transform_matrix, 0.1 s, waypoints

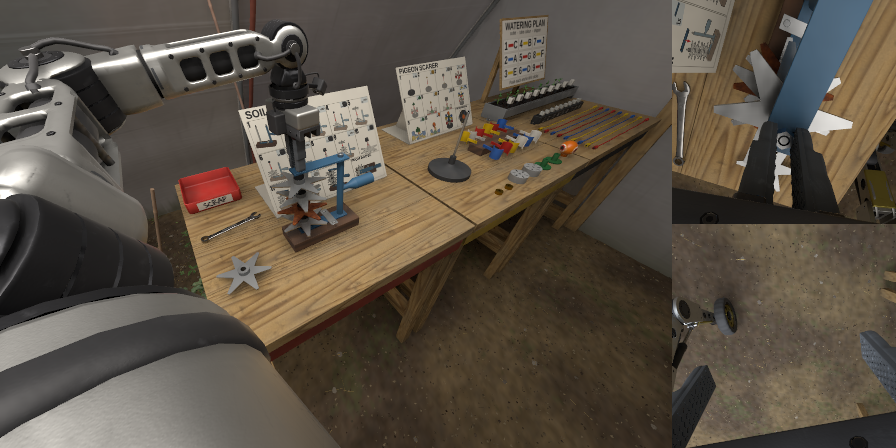R 160 -553 1091, 0 0 -100, 0 -100 0, 110. L 405 447 1023, 0 0 -100, -11 -99 0, 12. Base. Head 42 43. Camera 101 56 1298, 54 50 -68, 68 -74 0
right matrix: 1.000 0.000 0.000 0.160 0.000 -1.000 0.000 -0.553 0.000 0.000 -1.000 1.091; gripper: 0.110
left matrix: 0.994 -0.113 -0.003 0.405 -0.113 -0.994 0.000 0.447 -0.003 0.000 -1.000 1.023; gripper: 0.012
base: 0.000 0.000 0.000
head: 0.742 0.748

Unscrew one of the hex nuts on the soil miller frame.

right matrix: 1.000 0.000 0.000 0.159 0.000 -1.000 0.000 -0.554 0.000 0.000 -1.000 1.090
left matrix: 0.826 0.564 0.000 0.405 0.564 -0.826 0.004 0.447 0.003 -0.004 -1.000 1.023; gripper: 0.000
head: 0.740 0.748
